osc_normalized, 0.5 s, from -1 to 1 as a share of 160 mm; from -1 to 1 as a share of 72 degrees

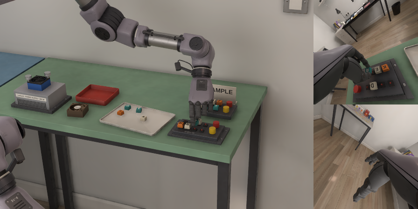R 592 -425 190, 0 0 -100, 100 0 0, 96, tips 15 -12 123, 26 105 124, 5 106 125, -16 106 122, -40 102 103. L 476 388 57, 0 0 -100, -42 91 0, 4, tips 14 -32 124, 21 -58 126, 5 -45 63, -12 -42 57, -28 -40 51. Base. Camera 1190 -923 860, -49 75 -45, 84 54 -3

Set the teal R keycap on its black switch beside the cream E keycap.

[0.000, 0.000, 0.000, 0.000, 0.000, 0.000, -1.00, 0.000, 0.000, 0.000, 0.000, 0.000, 0.000, 0.000, 0.000, 0.000, 0.000, 0.000, 0.000, 0.000, 0.000, 0.000, -0.006, -0.009, -0.087, 0.000, 0.001, 0.030, 1.00, 0.000, 0.000, 0.000, 0.000, 0.000, 0.000, 0.000, 0.000, 0.000, 0.000, 0.000, 0.000, 0.000, 0.000, 0.000, 0.000, 0.000, 0.000]
